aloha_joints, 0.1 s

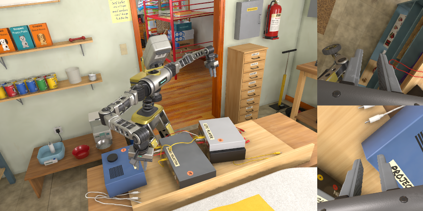R joints 86 90 -84 76 -91 102 53, 310 -600 157, -17 4 -98, -90 -40 14, 25. L joints 88 89 -61 119 -84 107 -87, 341 404 272, 16 5 -99, 88 -46 12, 25. Torso joints 399. Base. Camera 841 -1186 897, -49 74 -47, 86 51 -10
[1.531, 1.546, -1.068, 2.069, -1.474, 1.863, -1.517, 0.22, 1.500, 1.568, -1.466, 1.329, -1.585, 1.781, 0.918, 0.22, 0.399, 0.000, 0.000, 0.000]

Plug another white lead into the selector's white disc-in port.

[1.531, 1.546, -1.068, 2.069, -1.475, 1.863, -1.516, 0.22, 1.463, 1.550, -1.468, 1.193, -1.543, 1.743, 1.153, 0.22, 0.399, 0.000, 0.000, 0.000]
